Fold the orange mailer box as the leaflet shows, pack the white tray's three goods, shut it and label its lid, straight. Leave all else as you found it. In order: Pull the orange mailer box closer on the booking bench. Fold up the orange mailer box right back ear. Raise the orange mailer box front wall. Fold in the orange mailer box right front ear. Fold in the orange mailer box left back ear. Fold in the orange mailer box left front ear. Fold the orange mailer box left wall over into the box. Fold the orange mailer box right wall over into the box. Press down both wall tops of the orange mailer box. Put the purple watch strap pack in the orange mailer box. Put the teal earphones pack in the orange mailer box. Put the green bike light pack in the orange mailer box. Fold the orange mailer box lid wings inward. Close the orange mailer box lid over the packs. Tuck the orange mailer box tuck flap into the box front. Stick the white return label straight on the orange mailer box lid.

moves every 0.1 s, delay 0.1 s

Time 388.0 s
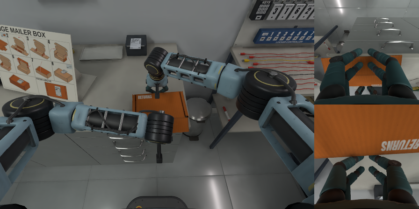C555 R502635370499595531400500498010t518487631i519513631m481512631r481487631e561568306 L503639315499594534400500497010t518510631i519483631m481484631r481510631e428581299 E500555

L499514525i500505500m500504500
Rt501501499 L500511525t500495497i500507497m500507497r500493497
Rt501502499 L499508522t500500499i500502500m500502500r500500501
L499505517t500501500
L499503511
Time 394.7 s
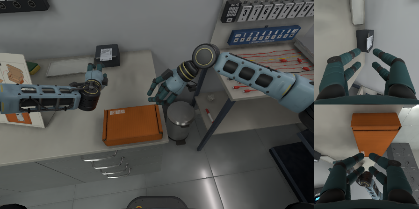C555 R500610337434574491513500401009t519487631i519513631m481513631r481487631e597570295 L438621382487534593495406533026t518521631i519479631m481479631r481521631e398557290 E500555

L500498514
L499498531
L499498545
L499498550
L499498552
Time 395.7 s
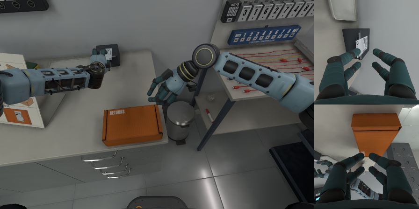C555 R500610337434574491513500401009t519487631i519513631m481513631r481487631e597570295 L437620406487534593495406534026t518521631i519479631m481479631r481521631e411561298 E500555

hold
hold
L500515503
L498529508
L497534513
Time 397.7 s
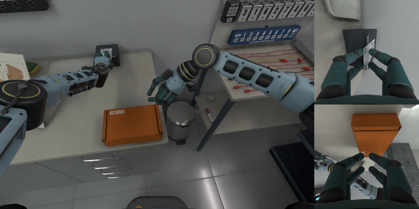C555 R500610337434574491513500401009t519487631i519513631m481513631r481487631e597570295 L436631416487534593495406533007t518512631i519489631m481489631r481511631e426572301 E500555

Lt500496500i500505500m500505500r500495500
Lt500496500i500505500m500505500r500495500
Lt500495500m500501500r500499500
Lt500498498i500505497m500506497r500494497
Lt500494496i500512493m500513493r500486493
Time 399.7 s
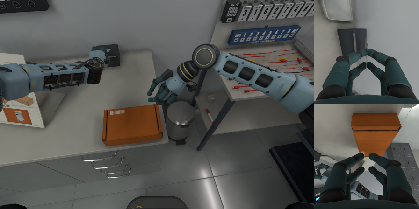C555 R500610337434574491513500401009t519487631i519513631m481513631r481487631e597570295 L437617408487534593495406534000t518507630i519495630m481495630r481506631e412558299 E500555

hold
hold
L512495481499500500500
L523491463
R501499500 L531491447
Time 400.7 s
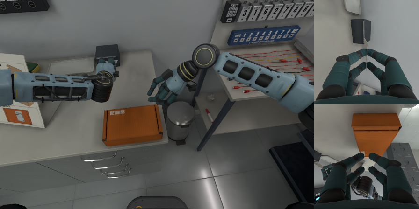C555 R500611338434574491514500401009t519487631i519513631m481513631r481487631e597570295 L452615383487536592495407535000t518507630i519495630m481495630r481506631e405555295 E500555

L535500434
L534501434499500500500
R501499500 L534502434499500500500e513509508
L534503434e518510511
R501499500 L533504434498500499500
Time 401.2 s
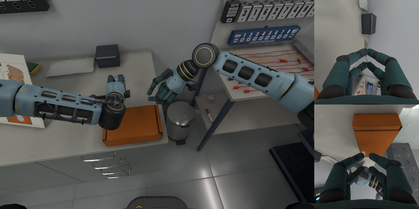C555 R500610338434574491513500401009t519487631i519513631m481513631r481487631e597570295 L465615358487538592495407537000t518507630i519495630m481495630r481506631e406556296 E500555

L533504434
R500499500 L533505434
L532505435499500500500
L527505445
L521504456499500500500
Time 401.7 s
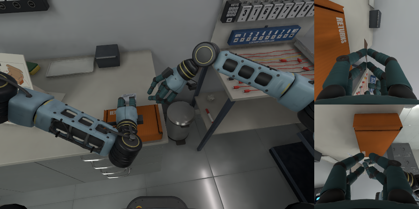C555 R501610339434574491513500401009t519487631i519513631m481513631r481487631e597570295 L477617333488539591495408539000t518507630i519495630m481495630r481506631e415563300 E500555

R500499500 L517504466e526515506
L519505468497501499500e553475518
L512509476497500500500m500516491r500480488e563452521
L505514486496499500500e552454516
R493504498 L499519494494498501500
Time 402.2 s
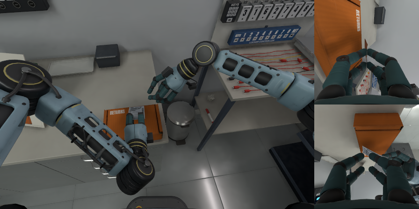C555 R501610339434574491513500401009t519487631i519513631m481513631r481487631e597570296 L485619320489542590494409541000t518507630i519495630m481495630r481506631e432563305 E500555

R479509496 L497522497491498500500
R465515495 L497521497486499499500
R458518494 L497519497482499497500
R458525493 L499513496483500497500
R462535493
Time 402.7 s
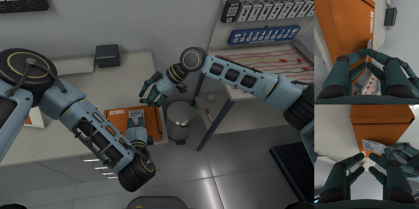C555 R491615338434574491514500401009t519487631i519513631m481513631r481487631e591572298 L484628319488555582492417555000t518507630i519495630m481495630r481506631e437557307 E500555

R472539494e475516504
R483536496
R493530497 L500500499499500500500
R498525498
R500518499
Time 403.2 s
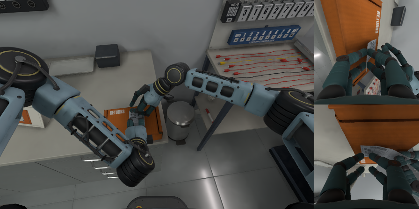C555 R482628336434574491514500401009t519487631i519513631m481513631r481487631e582578299 L484629318489561578492421561000t518507630i519495630m481495630r481506631e433556306 E500555

R500512499
Ri500501501
hold
hold
L499500501
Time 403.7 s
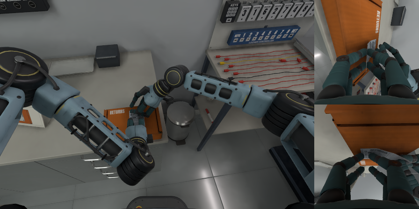C555 R482629337433574491513500401009t518487631i519512630m481513631r481487631e581579300 L484629319489561578492421561000t518507630i519495630m481495630r481506631e433556307 E500555

R500511499500499500500
Rt501499500i500502502
hold
Lt500492496i500513493m500513494r500484492
Ri500503503 Lt500497499i500505498m500505498r500494497
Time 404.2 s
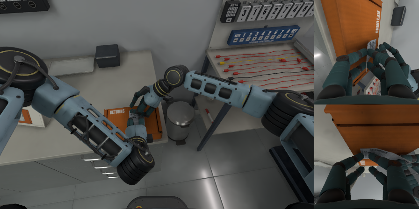C555 R482629338433574491514500401009t518487631i519512630m481513631r481487631e581579300 L484629319489561578492421561000t518507630i519495630m481495630r481506631e432556308 E500555

Rt501500501 Lt500501500i500499500m500499500r500501500
Lt500504500i500496500m500496500r500504500
Lt500505500i500495500m500494500r500506500
Ri500504503 Lt500507500i500492500m500492500r500507500
Lt500503500i500494500m500493500r500505500
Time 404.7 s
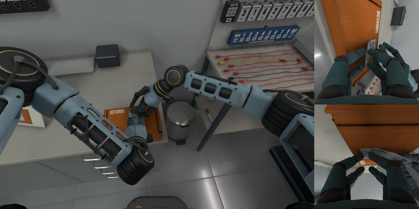C555 R482629338433574491514500401009t518487631i519512630m481513631r481487631e581579300 L484629319489561578492421561004t518511630i519491631m481490631r481510631e432556308 E500555

Lm500494500
Rt502500500i500505503 Lt500500501
Ri500505504 L500500500
Lm500499500
L500500498
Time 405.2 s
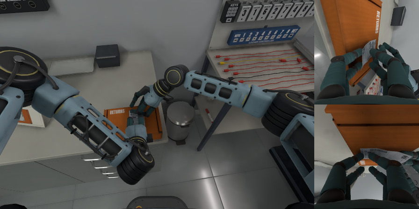C555 R482629338433574491514500401009t518487631i519512631m481513631r481487631e581579300 L484629319489561578492421561012t518514631i519486631m481483631r481514631e432556308 E500555

Ri500506503 L500499495m500501500
Ri500507503 L501499493
L501498492m500502500
hold
Lm500501500
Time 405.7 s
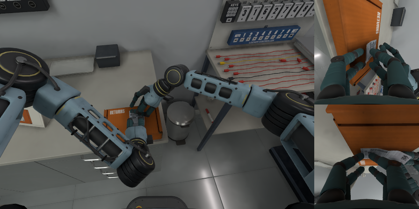C555 R482629337434574490514500401008t519488631i519512631m481513631r481487631e581579300 L484629318488561578491421561012t518514631i519486631m481485631r481514631e433556307 E500555

L502499496
Rt501499501i500507504
hold
hold
hold
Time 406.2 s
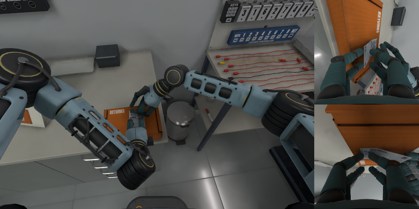C555 R482629338433574491514500401008t519487631i519512631m481513631r481487631e581579301 L484628317489561578492421561012t518514631i519486631m481486631r481514631e433557308 E500555

hold
Ri500509503
L498501502
L498501503
hold
Ri500509504
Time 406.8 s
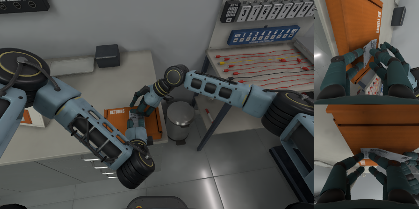C555 R482629338433574491514500401008t519488631i519512631m481513631r481487631e581579300 L484629317489561578492421561012t518514631i519486631m481486631r481514631e433557308 E500555

hold
hold
Rt500498500 L500501491
L501501481
Ri500510504 L501500474
R500510499t500492500i500517503m500506500r500494500 L499499474499499500500
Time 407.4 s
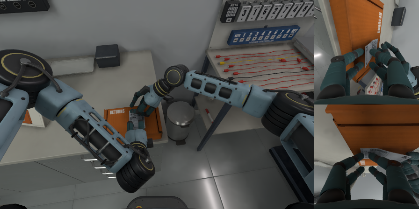C555 R482629338433574490514500401008t519487631i519512631m481513631r481487631e581579300 L484629314489561578492421561012t518514631i519486631m481486631r481514631e434557308 E500555

R500504499t500490500i500520503m500508500r500493500 L487496483497496503500
R499496499t500490500i500521503 L474493493495492506500
R499490494t501492500i500522503 L462490501494489509500
R499485486t500497501i500521503m500501500 L456488505493488510500
R497486475t500502500i500508500 L454487508493487510500
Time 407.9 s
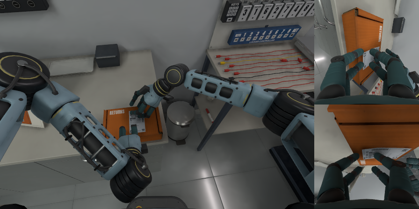C555 R482627336434574490514500401036t519476631i519528633m481520631r481480631e582578299 L477626308479564574491424564012t518514631i519486631m481486631r481514631e433558306 E500555

R497490468t500504500i500493499 L454488511493488509500t500506500i500494501m500494500r500506500
R497497466i500488498 L455490517493492506500t500514500i500486501m500486500r500514500
R497503470t500502500i500489498 L456491523493497501500
R498509479e504502497 L458492529494501497500i500491500
R498514487 L460492532495504494500e436476458
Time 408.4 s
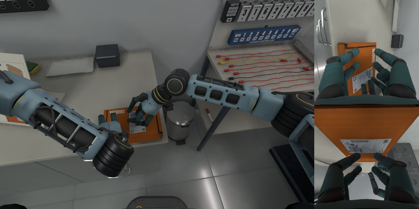C555 R481625325434574491514500401027t519479631i519523631m481520631r481480631e586578298 L459623315466569564490430570036t518526631i519474632m481475631r481525631e416550302 E500555

R499516494i500498500 L462492533495505493500e436488450
R500517497 L462492534495505493500e438504443
R501513499 L462492535495505493500e445511441
R501511499 L461492536495505494500e455513444
L461493537495505494500e466509451
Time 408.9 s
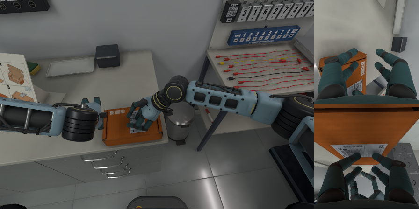C555 R481629324433574491514500401024t518479631i519520631m481520631r481480631e586580298 L444620329477577560488437576040t518528631i519472631m481472631r481528631e391546283 E500555

L463493536496505494500e476503460
R501511500 L473495527497504495500
Rt500501501
L494498506
Rt501501501
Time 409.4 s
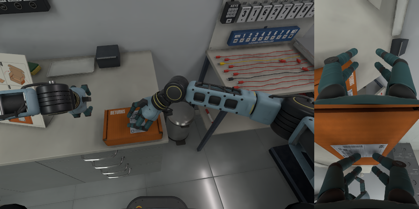C555 R481630325433574491514500401024t518480631i519520630m481520631r481480631e586580298 L433619340485581557489441580040t518528631i519472631m481472631r481528631e382548269 E500555

Ri500499501
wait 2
Rt501500501i500499502
L502500500
hold
Rt502500500 L502501500
hold
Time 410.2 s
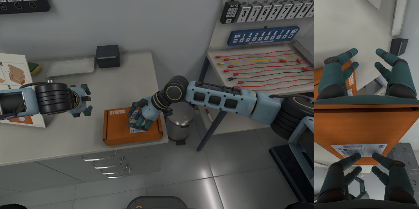C555 R481629325433574491514500401024t518480632i519520631m481520631r481480631e586580298 L433618340485581557489441580040t518528631i519472631m481472631r481528631e382548269 E500555

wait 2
R501490500t502495500i500506501m500506500r500494500
R505470500t502490500i500510501m500508500r500492500
R518457503t502489500i500512501
R535452503t500495500i500506500
R551459504t499500500i500501499
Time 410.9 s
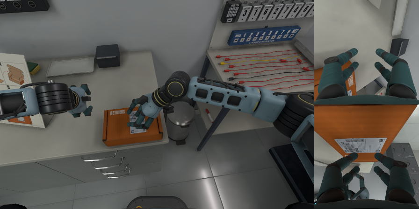C555 R482623324434574490514500401039t520472631i519527632m481526631r481474631e589577297 L433619339485581557489441580040t518528631i519472631m481472631r481528631e382548267 E500555

R560465505
R565470507
R564473508e540481476
R548480506e528486482
hold
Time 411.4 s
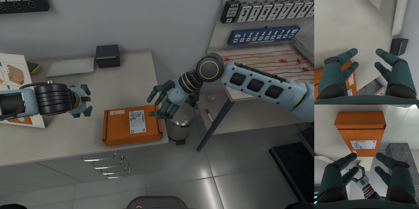C555 R503610327433574491514500401040t519471631i519528631m481528631r481472631e604570290 L433619339485581557489441580040t518528631i519472631m481472631r481528631e381548268 E500555

hold
hold
hold
hold
hold
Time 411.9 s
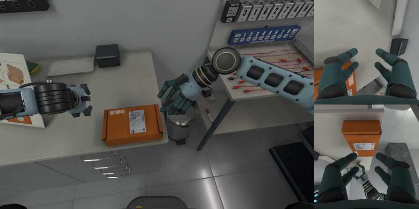C555 R510606328434574491514500401040t519471631i519528631m481528631r481472631e609568287 L433618339485581557489441580040t518528631i519472631m481472631r481528631e382548268 E500555

hold
R501500499
hold
hold
R501500499
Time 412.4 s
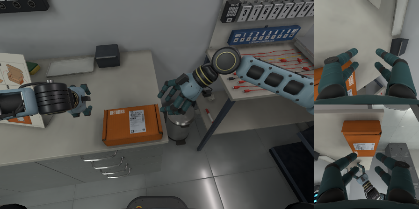C555 R510606328434574491514500401040t519471631i519528631m481528631r481472631e608568287 L433618339485581557489441580040t518528631i519472631m481472631r481528631e381548268 E500555

hold
hold
hold
hold
hold
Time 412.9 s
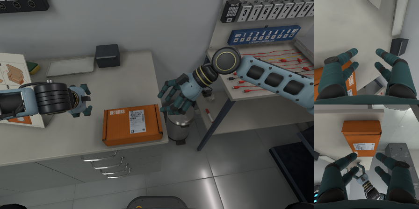C555 R510606328434574491514500401040t519471631i519528631m481528631r481472631e608568287 L433618339485581557489441580040t518528631i519472631m481472631r481528631e381548268 E500555

done
